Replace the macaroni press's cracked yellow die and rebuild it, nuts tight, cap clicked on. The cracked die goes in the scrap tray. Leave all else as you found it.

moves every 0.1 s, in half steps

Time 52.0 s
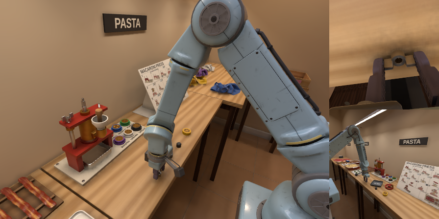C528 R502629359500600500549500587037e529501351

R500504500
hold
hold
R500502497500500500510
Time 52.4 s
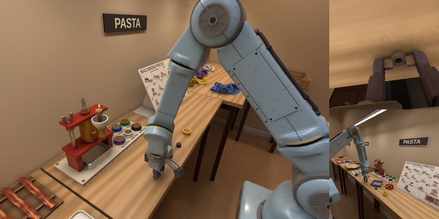C528 R502629359500600500549500587037e528501351

R500502497500500500509
R498502496
R497496497
R499482499
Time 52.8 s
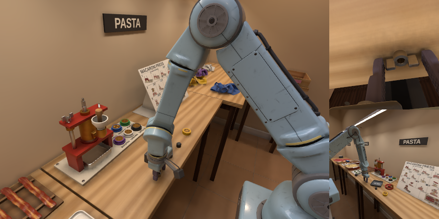C528 R501629358500600500549500587046e528501350

R500462500
R500436500e549458495
R499416499
R497406503
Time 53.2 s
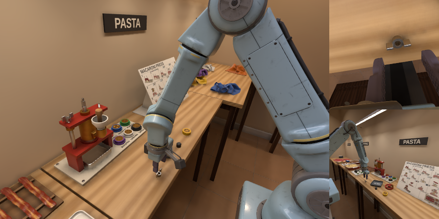C528 R501616358500600500549500587046e538492348

R493402502
R486402500
R479402499
R469404501
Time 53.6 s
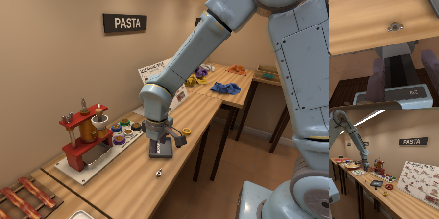C528 R498595359499600500549500587046e551483342

R456410502501500499500
R444418504
R432428502
R421438505
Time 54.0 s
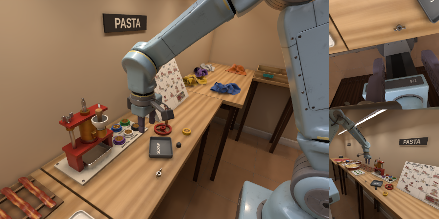C528 R487576359500600501549499587046e552481338

R412448505
R407462505
R401472505499502501500
R398482505
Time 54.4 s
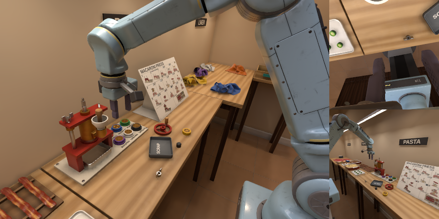C528 R467567360500600500550500587046e541487340

R397490504
R397498504
R400502507
R408508506
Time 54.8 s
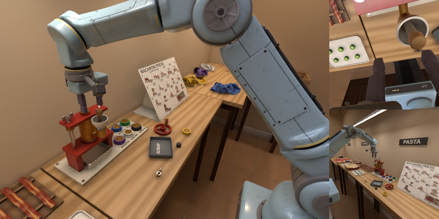C528 R445565361500600500550500587046e523501342

R418512505
R427514505
R439520503500502500500
R459520502
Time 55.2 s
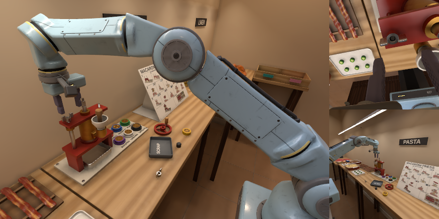C528 R429568362501600500550500587046e508519341

R482510502
hold
hold
hold
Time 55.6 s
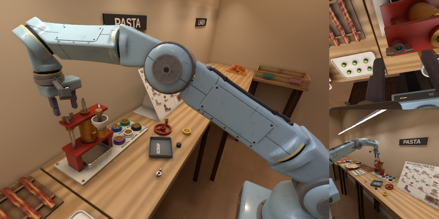C528 R427570362500600500550500587046e506523341

R500516500500498500500
R500530500
R500532500
R500524500
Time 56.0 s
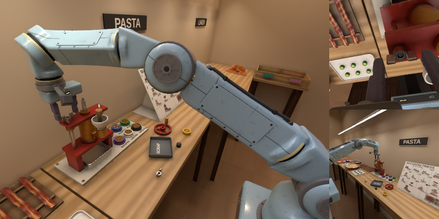C528 R427575362500600500549500587046e506523342

R503512503
R503504506
hold
hold
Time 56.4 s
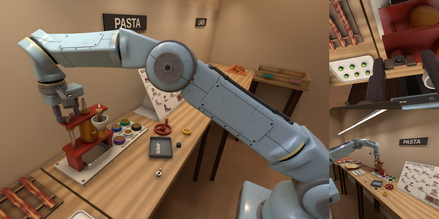C528 R427576363500600500549500587046e506523342

R500500500499500501460
R500500500499500501460
R501500501500500500460
R500500500500500500462
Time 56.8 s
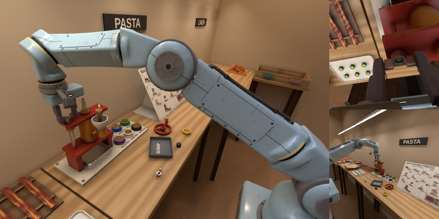C528 R427576363500600500549500587038e507523343

hold
hold
hold
R500496500
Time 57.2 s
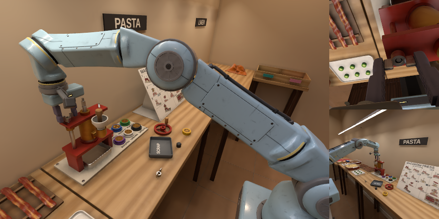C528 R427576363500600500549501587037e507523343

R500490500
R500486500
R500486500
R500490500
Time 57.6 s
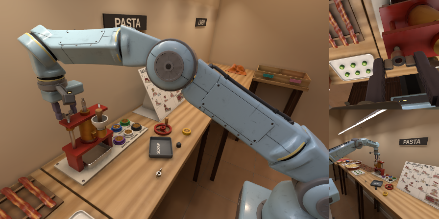C528 R427573363500600500549501587037e507522342

hold
hold
hold
R494496483
R489494462
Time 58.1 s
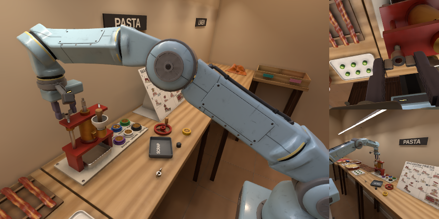C528 R427573362500600499549501587037e506522342

R493502435
R504514421501498499500e513468471
R522528422
R534540433
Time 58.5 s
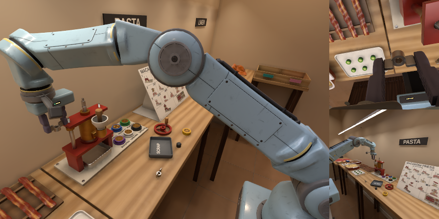C528 R428576346500600500549500587037e508516336

R550554451
R560566466
R565572484
R562576499500500500500
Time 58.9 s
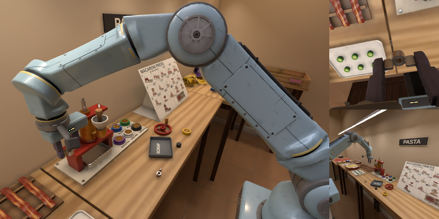C528 R440590338500600500549500587037e515507336

R558580514
R553584523
R544586526
R537590527
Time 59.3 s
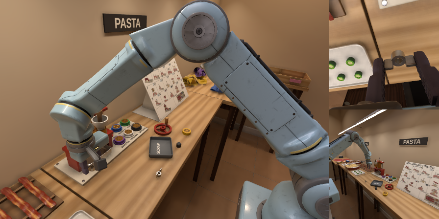C528 R451608342500600500549500587037e517507340

R527588526
R516582521
R507564510
R503542503
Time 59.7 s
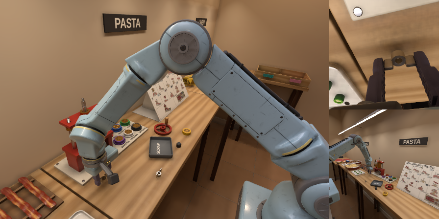C528 R455625347500600500549500587037e512515344

R500526500
R500518500e495514509
R500510500
hold
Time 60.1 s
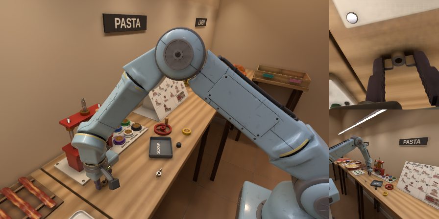C528 R455629347500600500549500587037e511518345

hold
R500504500500500500510
R499502499500500500509
R498502496
